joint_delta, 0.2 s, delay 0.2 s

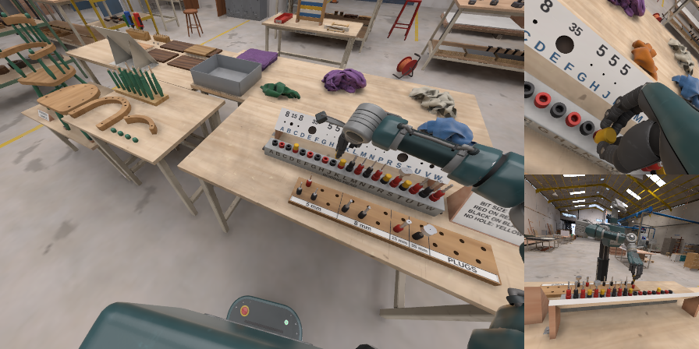R joints 87 44 -95 97 51 -72 76, 631 -154 150, 0 0 -100, 97 -25 0, 13, tips 16 31 124, 24 59 125, 6 59 126, -10 42 56, -22 42 51. Torso joints 740. Base. Camera 127 12 614, 59 13 -79, 22 -98 0

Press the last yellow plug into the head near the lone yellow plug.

R483350497348493511515487t500519494i498492498m499490496r500501500l500500500 T498 B500500500
